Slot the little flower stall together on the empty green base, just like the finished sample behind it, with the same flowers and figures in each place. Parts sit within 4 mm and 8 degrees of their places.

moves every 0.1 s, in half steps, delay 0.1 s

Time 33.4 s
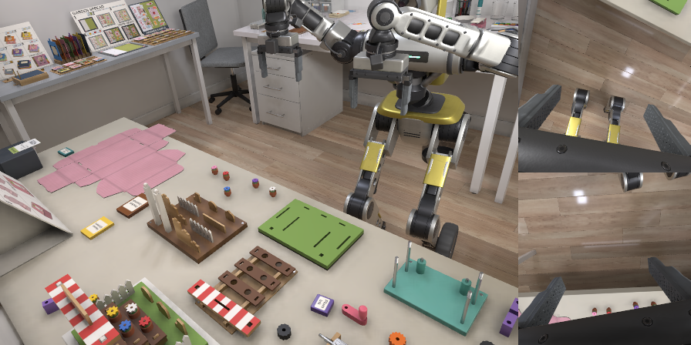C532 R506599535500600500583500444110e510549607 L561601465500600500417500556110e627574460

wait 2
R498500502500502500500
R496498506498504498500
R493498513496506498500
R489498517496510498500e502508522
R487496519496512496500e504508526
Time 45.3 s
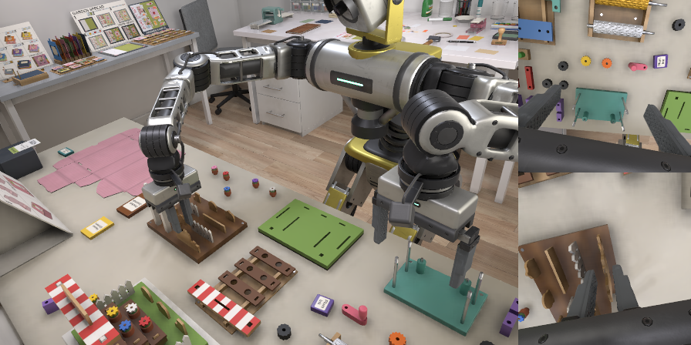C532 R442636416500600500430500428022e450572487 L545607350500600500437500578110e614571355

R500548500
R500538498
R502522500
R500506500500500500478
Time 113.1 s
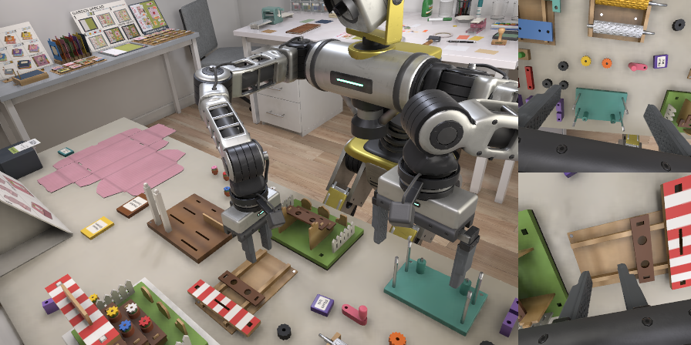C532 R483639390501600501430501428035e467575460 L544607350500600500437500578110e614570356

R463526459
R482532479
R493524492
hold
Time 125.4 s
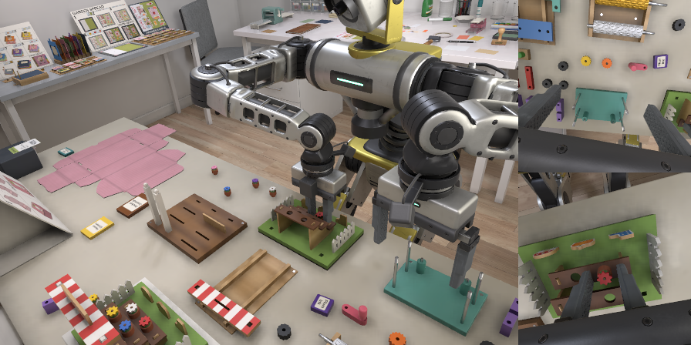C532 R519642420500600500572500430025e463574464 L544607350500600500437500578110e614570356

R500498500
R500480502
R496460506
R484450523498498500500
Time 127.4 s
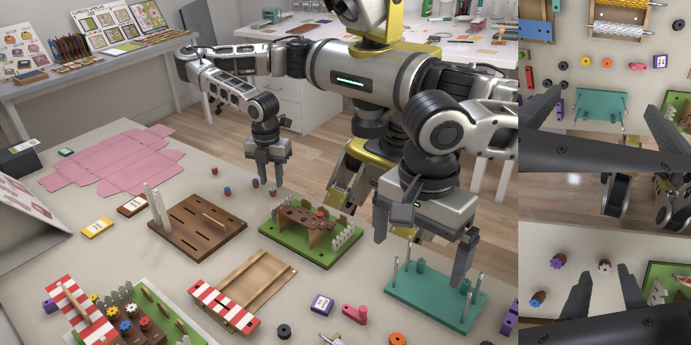C532 R492644461500600500591500458034e445574514 L544607350500600500437500578110e614570356

R500530498500506500500
R500532498
R500524498
R500514500
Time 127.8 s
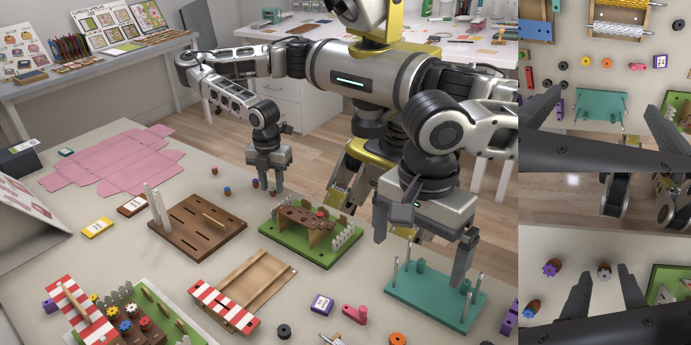C532 R492649461500600500589500455034e445577513 L544607350500600500437500578110e614570356

hold
hold
R500498500500500500466
hold
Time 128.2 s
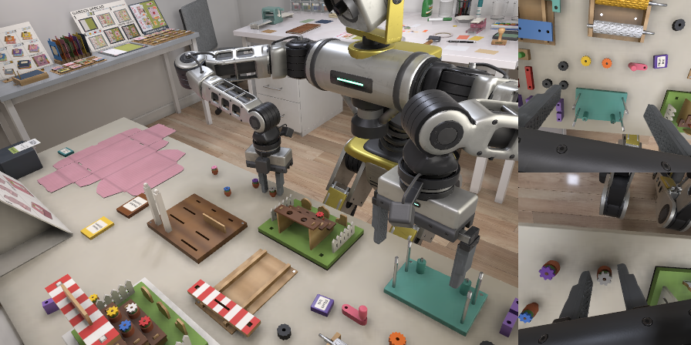C532 R492650461500600500589500455034e445578512 L544607350500600500437500578110e614570356

hold
hold
R500496500
R500478500
R502454496
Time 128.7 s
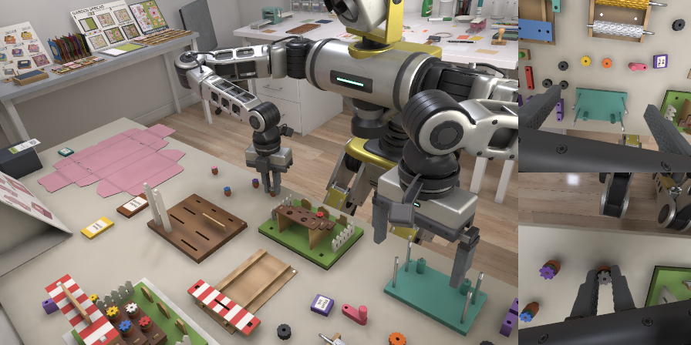C532 R492650460500600500589500455017e445577512 L544607350500600500437500578110e614570356

R507434483
R518426469500502500500
R532444445500514500500
R544468424500524500500e516472398
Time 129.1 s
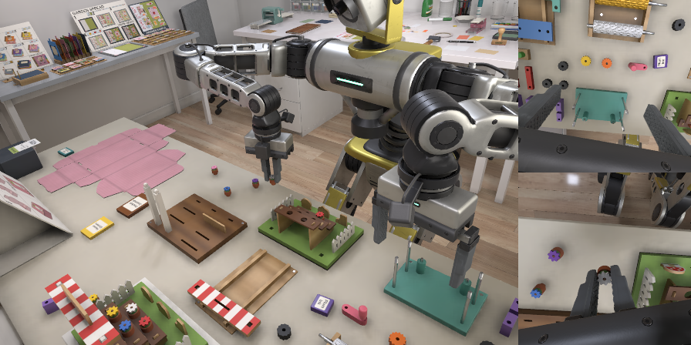C532 R494637457500600499589500455017e446570509 L544607350500600500437500578110e614570356

R549490412500528500500
R551502412500526500500
R550508416498524498500
R542512422498522498500
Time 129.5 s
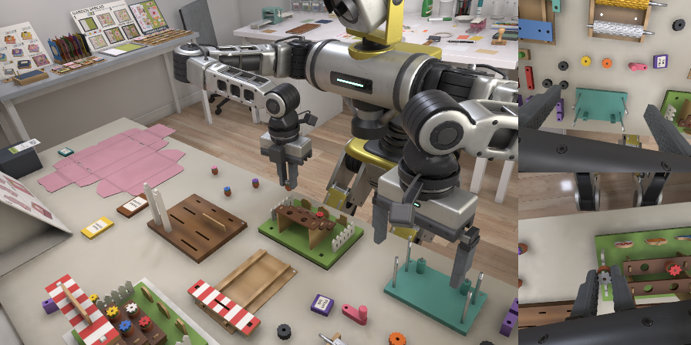C532 R504633439499600501579501439017e451567486 L544607350500600500437500578110e614570356

R528522448498514500500
R516532473
R505526488
R502516496
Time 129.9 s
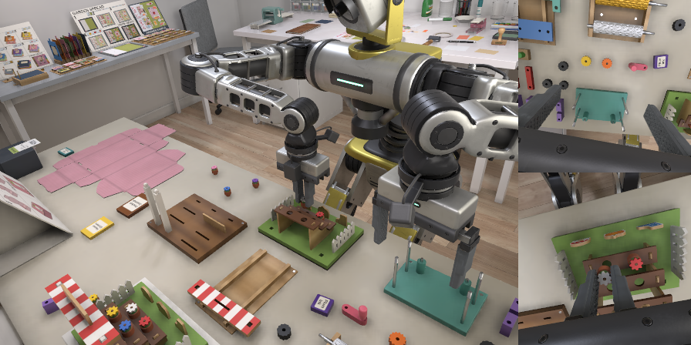C532 R511637428499600500572500431017e457570473 L544607350500600500437500578110e614570356

R500508500
hold
hold
hold
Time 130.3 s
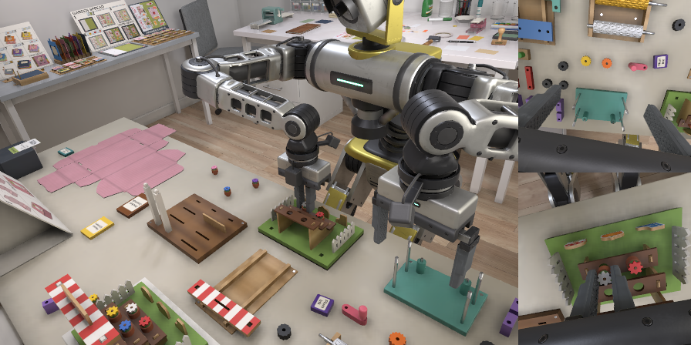C532 R511640427500600499572500431017e457571472 L544607350500600500437500578110e614570356

hold
R498504502
R498508502
R500510500
R500512500
R500512500
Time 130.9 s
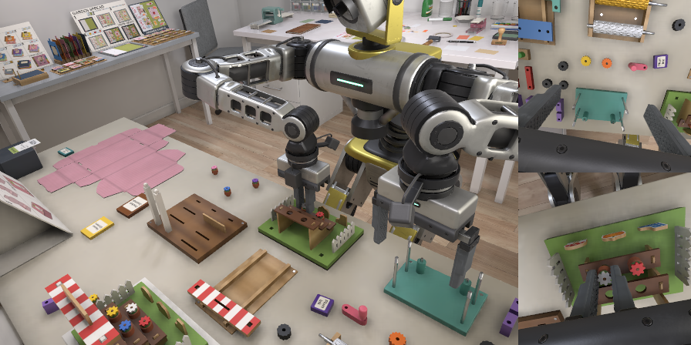C532 R511641427499600499572500431017e457572473 L544607350500600500437500578110e614570356

hold
R500502500
hold
hold
R500502500500500500514
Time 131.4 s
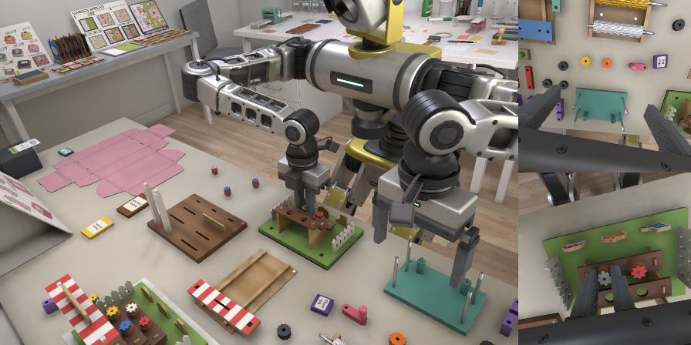C532 R511642427499600499572500431017e457573472 L544607350500600500437500578110e614570356

R500502500500500500508
hold
hold
R500496500
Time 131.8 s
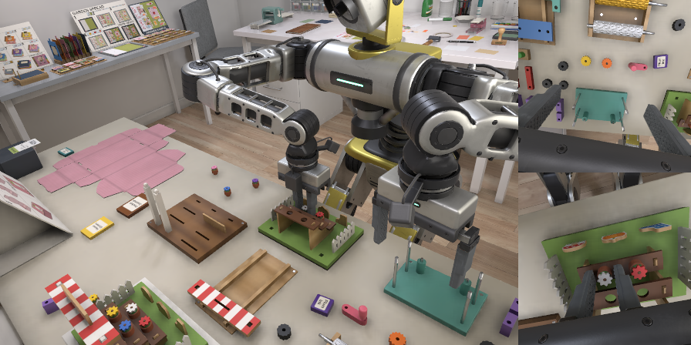C532 R511643427499600500572500431025e457573472 L544607350500600500437500578110e614570356

R500478500
R496456502
R479440516
R460438531e474462556
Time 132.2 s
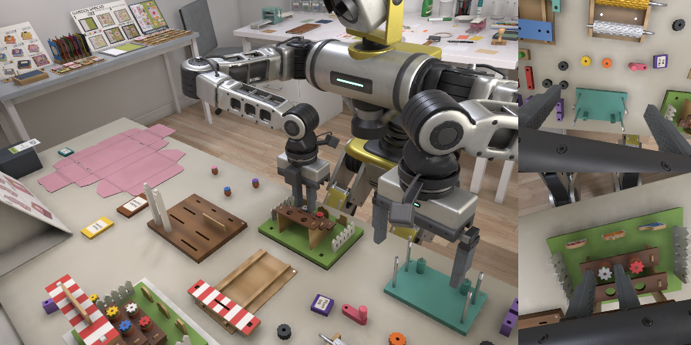C532 R511638427499600499572500431025e457570473 L544607350500600500437500578110e614570356

R439462547500504500500e468474577
R426494558502510500509e463496593
R421514562502510500500e464512605
R421520564500508500500e474516606
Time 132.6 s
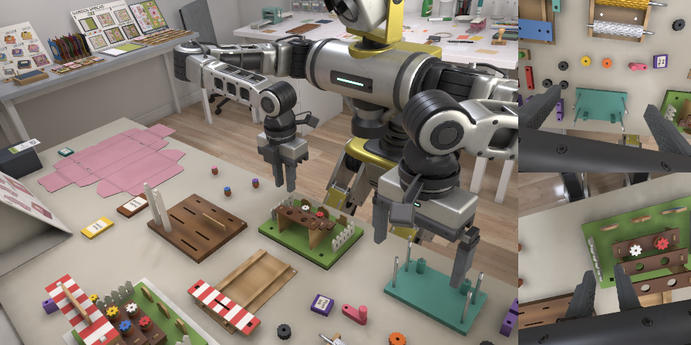C532 R499630437500600499570500428034e450566489 L545607350500600500437500578110e614570356

R421520564500508500500e482516610
R419520563502508500500e492516605
R419520563502508500500e502518600
R421520562500508500500e510514600
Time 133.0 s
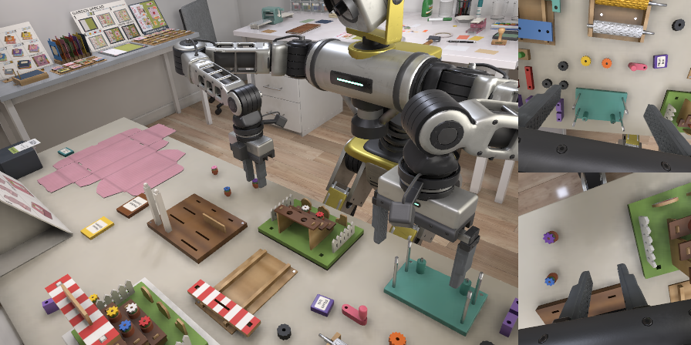C532 R481634451500600499565499424034e446569513 L544607350500600500437500578110e614570356

R424520560500508500500e515516591
R428520556502508502500
R449528538
R475536520
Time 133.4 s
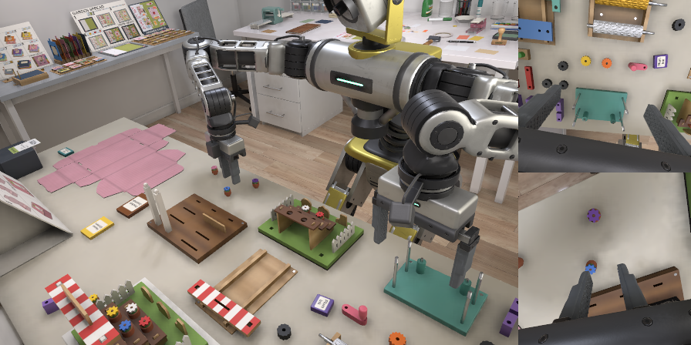C532 R464638464500600500560500420034e449573534 L544607350500600500437500578110e614570356

R492526507
hold
hold
hold
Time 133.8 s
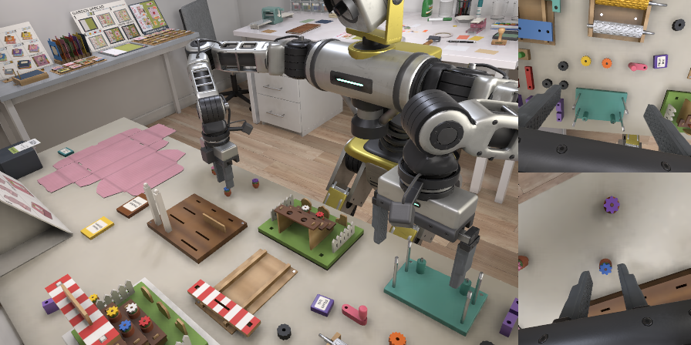C532 R461644466500600500560500420034e449575536 L544607350500600500437500578110e614570356

R500516498
R500530498
R500532498
R500524498
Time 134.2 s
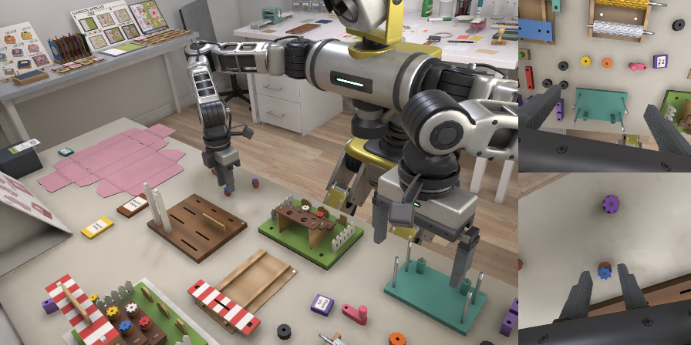C532 R461648466500600500560500420034e449577535 L544607350500600500437500578110e614570356

R500512500
hold
hold
R498500500500500500466
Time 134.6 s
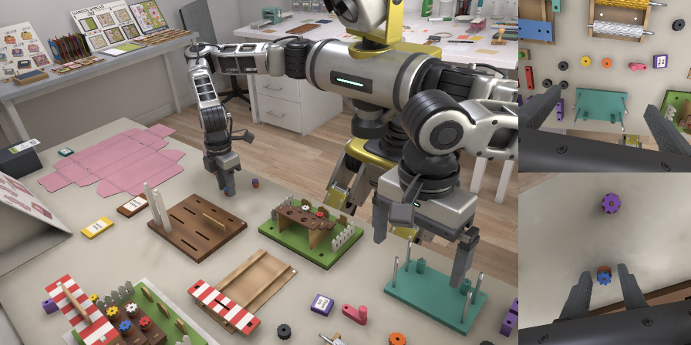C532 R461650466500600500560500420034e449578535 L544607350500600500437500578110e614570356

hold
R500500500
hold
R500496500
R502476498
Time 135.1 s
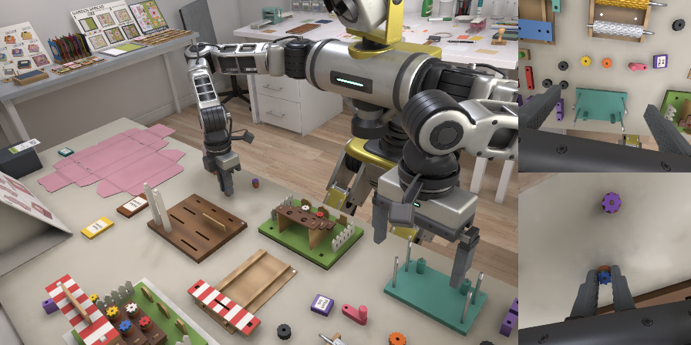C532 R461650466500600500560500420017e449578535 L544607350500600500437500578110e614570356

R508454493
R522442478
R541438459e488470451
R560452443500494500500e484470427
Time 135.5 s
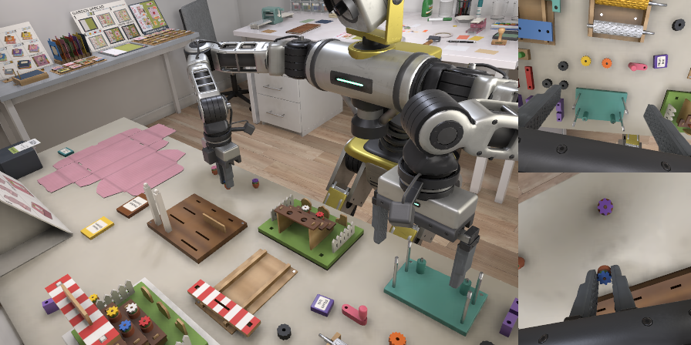C532 R463642464500600500560500420018e449575533 L544607350500600500437500578110e614570356

R569468432500492500500e487476405
R573478430500492498500e492480398
R573478428500492498500e500482396
R575478428498494500500e510480393
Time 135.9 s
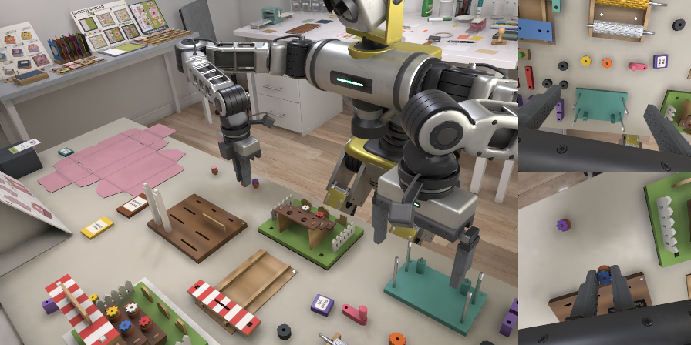C532 R478633450500600500564500423017e446569514 L544607350500600500437500578110e614570356

R573478428498494500500
R573478430500494500500
R573478428500494500500
R575478428500492498500
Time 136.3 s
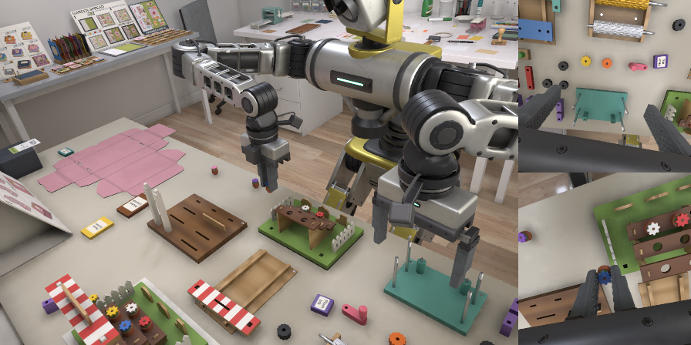C532 R494628435499600501567501426017e450565491 L544607350500600500437500578110e614570356

R573480430498492498500
R565502437498494500500
R556524445498496500500e543508434
R534540467e527514460
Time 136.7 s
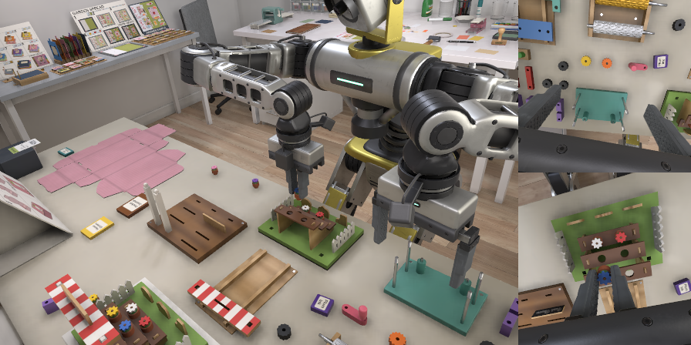C532 R509625420500600500571501430017e459564471 L545607350500600500437500578110e614570356

R513542487
R502532498
R500518500500498500500
hold
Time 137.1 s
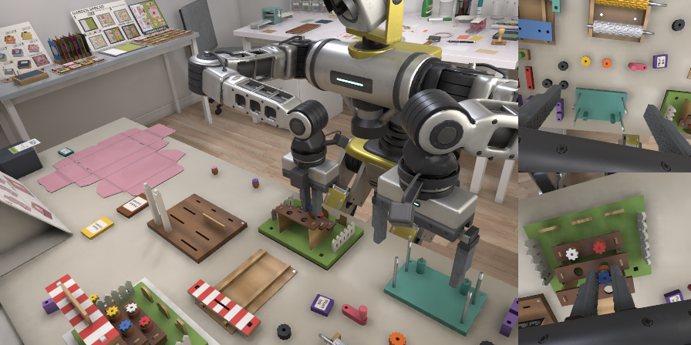C532 R514633415500600500572500430017e463567465 L544607350500600500437500578110e614570356

R498502500
hold
hold
R500504500
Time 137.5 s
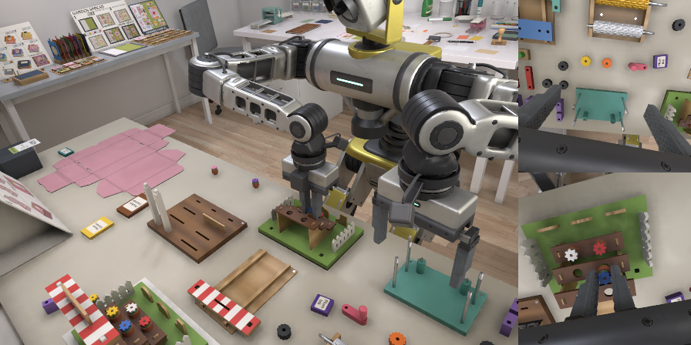C532 R514634415500600500572500431017e463568465 L544607350500600500437500578110e614570356

R500508500
R500510500
R500508500
R500508500
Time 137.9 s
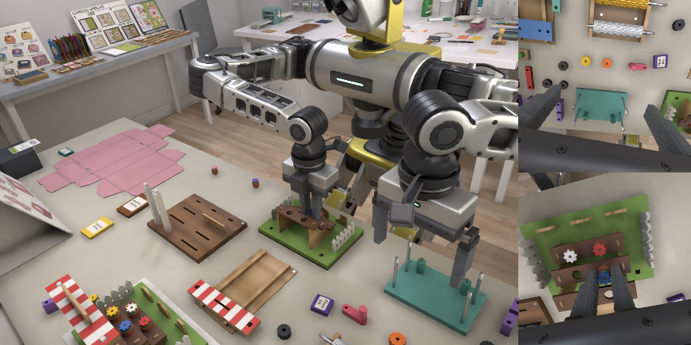C532 R514636415500600500572500431017e463569465 L544607350500600500437500578110e614570356

R500508500
R500506500
hold
hold
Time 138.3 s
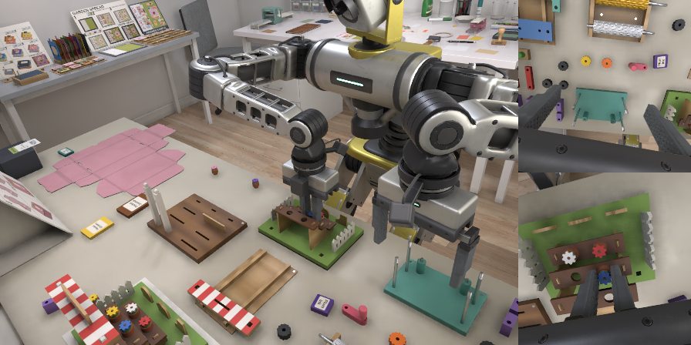C532 R514637415500600500572500431017e463569465 L544607350500600500437500578110e614570356

R500502500500500500515
R500500500500500500508
hold
R500500500
R500496500
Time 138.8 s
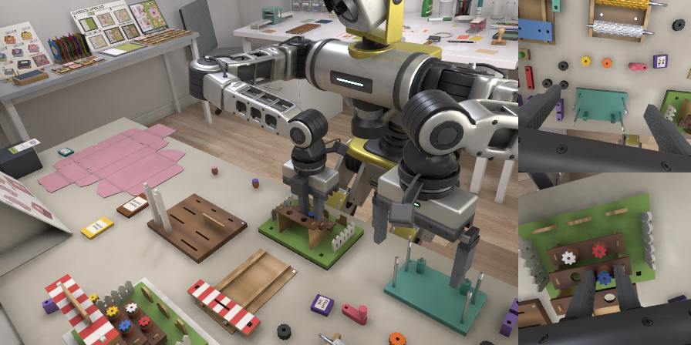C532 R514637415500600500572500431025e463570465 L544607350500600500437500578110e614570356

R500476502
R496452506
R480438526
R464438547
